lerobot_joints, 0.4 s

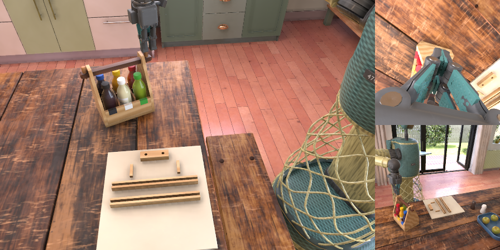R joints 121 63 60 100 -77 -87 -151, 726 -438 236, -1 -2 -100, -8 100 -2, 0. Torso joints 588. Camera 941 412 741, -27 -65 -71, -92 39 0
{"j1.pos": 121.4, "j2.pos": 62.6, "j3.pos": 60.1, "j4.pos": 100.2, "j5.pos": -77.3, "j6.pos": -87.1, "j7.pos": -151.2, "grip.pos": 0, "t1.pos": 588.3}

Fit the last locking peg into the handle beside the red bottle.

{"j1.pos": 123.1, "j2.pos": 62.2, "j3.pos": 61.9, "j4.pos": 99.3, "j5.pos": -76.0, "j6.pos": -90.3, "j7.pos": -151.5, "grip.pos": 36, "t1.pos": 588.4}
